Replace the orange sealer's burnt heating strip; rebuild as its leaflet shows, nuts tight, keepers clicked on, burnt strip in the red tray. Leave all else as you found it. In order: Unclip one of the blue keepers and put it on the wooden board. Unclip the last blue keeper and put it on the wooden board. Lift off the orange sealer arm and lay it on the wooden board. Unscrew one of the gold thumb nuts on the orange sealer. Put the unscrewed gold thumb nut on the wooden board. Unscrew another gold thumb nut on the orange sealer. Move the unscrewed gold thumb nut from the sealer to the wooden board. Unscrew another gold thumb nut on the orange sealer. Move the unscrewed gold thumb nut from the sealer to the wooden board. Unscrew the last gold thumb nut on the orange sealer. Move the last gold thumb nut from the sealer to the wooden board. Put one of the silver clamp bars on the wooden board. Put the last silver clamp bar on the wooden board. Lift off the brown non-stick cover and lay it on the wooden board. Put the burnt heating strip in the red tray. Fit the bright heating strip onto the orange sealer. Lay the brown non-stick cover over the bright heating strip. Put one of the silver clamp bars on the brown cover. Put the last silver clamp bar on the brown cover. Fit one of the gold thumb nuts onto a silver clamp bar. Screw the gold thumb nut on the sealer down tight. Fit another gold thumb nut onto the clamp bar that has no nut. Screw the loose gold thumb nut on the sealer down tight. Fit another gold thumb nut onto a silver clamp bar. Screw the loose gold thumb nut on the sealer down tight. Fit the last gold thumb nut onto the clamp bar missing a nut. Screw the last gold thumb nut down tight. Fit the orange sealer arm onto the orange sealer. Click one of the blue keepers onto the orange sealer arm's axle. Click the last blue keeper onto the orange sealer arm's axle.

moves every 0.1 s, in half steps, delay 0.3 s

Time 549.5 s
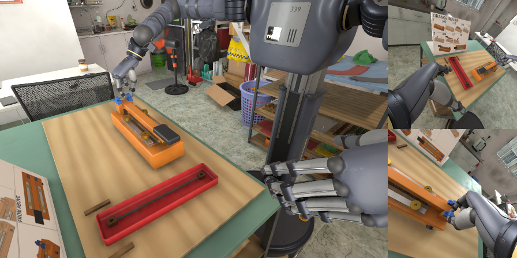C533 R436577435500600500421500439000t515537624i516559624m507545563r490543556l478542551e477510526 L538546304481557580592482535096t515512623i521394624m504394625r487393622l472396602e627549318

hold
hold
R500500500
hold
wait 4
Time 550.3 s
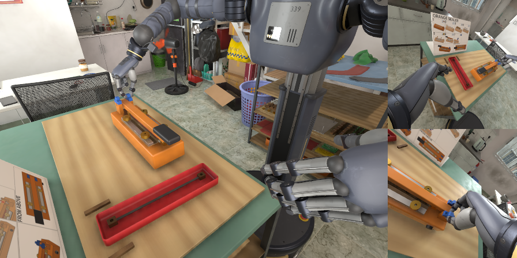C533 R436577435500600499421500439000t515537624i516559624m507545563r490543556l478542551e477510526 L538546304481557580592482535096t515512623i521394624m504394625r487393622l472396602e627548318

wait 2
Rt503525489i505477490
Rt501507498i501493498
Rt500499500i500501500
Rt500498500i500502500
Rt500497500i500503500
Rt500496500i500504500m500500501
Rt500493500i499506500m500501504r500500503l500500503
Ri499503500m500498507r500498506l501498505
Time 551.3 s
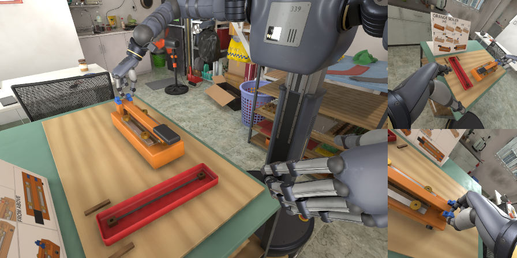C533 R435576435500600500421500439005t515534624i516562625m507545563r490543556l478542551e477510526 L538546304481557580592482535096t515512623i521394624m504394625r487393622l472396602e627549318

Rm500499504r500496505l500499503
Rm500498505r500498505l501498505
Rr500499504
Rm499499504r500501503
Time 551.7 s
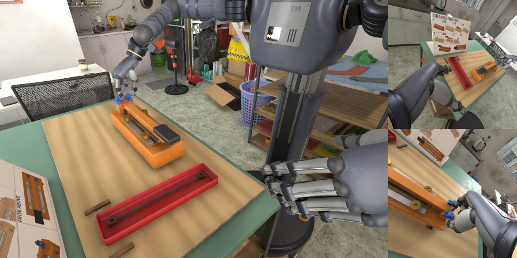C533 R435576435500600500421500439013t514527624i515567625m507544569r490541561l478540555e477510526 L538546304481557580592482535096t515512623i521394624m504394625r487393622l472396602e627549318

Rr500500502l500500502
Rm500501502l500500501
hold
R500498500t500494500i500506500m500501501
R500490500t500486500i500514500
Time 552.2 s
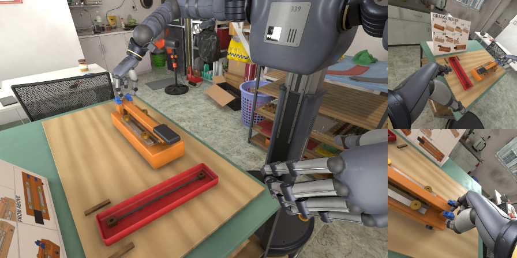C533 R436577435500600500421500439013t514527624i515567625m506543573r490540566l479539560e477510526 L538546304481557580592482535096t515512623i521394624m504394625r487393622l472396602e627549318

R502478499t500484500i500516500
R502460499t501488500
R500440504i500508500
R500428521i500503500
R502426542
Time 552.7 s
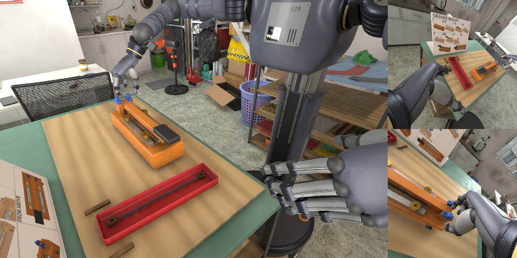C533 R436573435500600500421500439034t514513624i515580625m506543574r490540566l479539560e477510527 L538546304481557580592482535096t515512623i521394624m504394625r487393622l472396602e627549318

R504436566i500499500
R507448580502498499500
R505458577
R504468562
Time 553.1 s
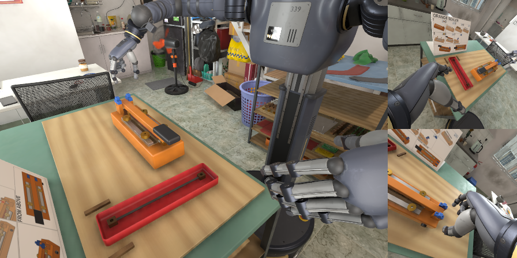C533 R436558441500600499421499439040t515509624i515585625m506543574r490540566l479539560e484508535 L538546304481557580592482535096t515512623i521394624m504394625r487393622l472396602e627549318

R502480538
R501492518
R499496507
hold
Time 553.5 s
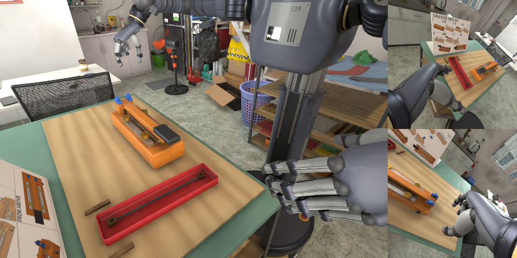C533 R437549457500600500421500438040t515509624i515584625m506543574r490540566l479539560e494508543 L538546304481557580592482535096t515512623i521394624m504394625r487393622l472396602e627549318

R500500500
hold
R500500500500498500500
hold
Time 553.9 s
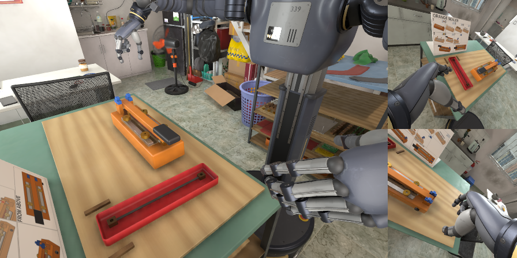C533 R437548458500600500421500438040t515509624i515584625m506543574r490540566l479539560e495508544 L538546304481557580592482535096t515512623i521394624m504394625r487393622l472396602e627549318

R500500500
hold
hold
hold
hold
